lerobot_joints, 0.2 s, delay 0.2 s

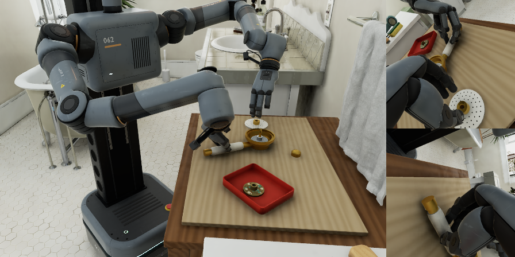R joints 58 23 -38 76 101 -97 -119, 553 48 36, 14 51 -85, -97 26 0, 12, tips 17 32 122, 25 62 124, 6 59 124, -14 43 57. L joints 54 98 -58 124 114 -44 -29, 500 253 64, 0 0 -100, -50 87 0, 30, tips 17 -23 123, 26 -70 125, 6 -70 125, -13 -40 67. Torso joints 514. Camera 1071 -497 490, -68 56 -47, 64 77 -1
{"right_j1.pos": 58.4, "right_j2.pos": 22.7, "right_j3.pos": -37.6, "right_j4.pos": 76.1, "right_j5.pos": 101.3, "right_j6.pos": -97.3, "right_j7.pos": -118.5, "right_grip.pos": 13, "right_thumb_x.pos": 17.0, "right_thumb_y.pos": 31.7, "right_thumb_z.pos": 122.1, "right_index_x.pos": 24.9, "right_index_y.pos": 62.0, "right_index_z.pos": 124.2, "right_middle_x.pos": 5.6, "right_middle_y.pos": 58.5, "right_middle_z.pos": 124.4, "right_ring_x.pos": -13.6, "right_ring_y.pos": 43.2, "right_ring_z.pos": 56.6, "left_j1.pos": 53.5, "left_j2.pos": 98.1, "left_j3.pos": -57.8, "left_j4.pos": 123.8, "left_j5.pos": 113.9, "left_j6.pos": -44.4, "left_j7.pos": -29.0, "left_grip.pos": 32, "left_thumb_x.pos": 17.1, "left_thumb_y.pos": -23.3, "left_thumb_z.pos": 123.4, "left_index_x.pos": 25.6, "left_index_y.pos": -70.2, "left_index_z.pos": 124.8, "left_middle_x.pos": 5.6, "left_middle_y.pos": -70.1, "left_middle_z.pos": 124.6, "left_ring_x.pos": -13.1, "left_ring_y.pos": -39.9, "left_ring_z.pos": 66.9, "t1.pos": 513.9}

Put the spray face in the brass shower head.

{"right_j1.pos": 58.3, "right_j2.pos": 22.6, "right_j3.pos": -37.7, "right_j4.pos": 75.7, "right_j5.pos": 101.2, "right_j6.pos": -97.3, "right_j7.pos": -118.7, "right_grip.pos": 0, "right_thumb_x.pos": 28.0, "right_thumb_y.pos": 78.6, "right_thumb_z.pos": 93.1, "right_index_x.pos": 22.9, "right_index_y.pos": 31.0, "right_index_z.pos": 107.2, "right_middle_x.pos": 5.6, "right_middle_y.pos": 30.9, "right_middle_z.pos": 105.1, "right_ring_x.pos": -13.5, "right_ring_y.pos": 43.3, "right_ring_z.pos": 56.7, "left_j1.pos": 50.9, "left_j2.pos": 96.0, "left_j3.pos": -59.6, "left_j4.pos": 123.1, "left_j5.pos": 110.5, "left_j6.pos": -41.5, "left_j7.pos": -29.3, "left_grip.pos": 32, "left_thumb_x.pos": 17.1, "left_thumb_y.pos": -23.1, "left_thumb_z.pos": 123.5, "left_index_x.pos": 26.0, "left_index_y.pos": -70.2, "left_index_z.pos": 124.8, "left_middle_x.pos": 5.6, "left_middle_y.pos": -70.2, "left_middle_z.pos": 124.6, "left_ring_x.pos": -13.2, "left_ring_y.pos": -39.8, "left_ring_z.pos": 66.9, "t1.pos": 513.7}
